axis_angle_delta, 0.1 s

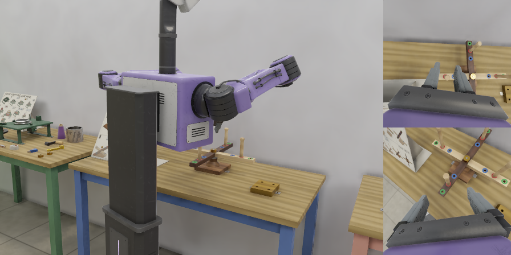R 386 107 269, 29 52 -80, 87 -49 0, 94. L 559 400 326, 57 6 -82, 11 -99 0, 36. Base. Camera -805 -974 636, 69 69 -22, 71 -71 3

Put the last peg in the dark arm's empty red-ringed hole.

done
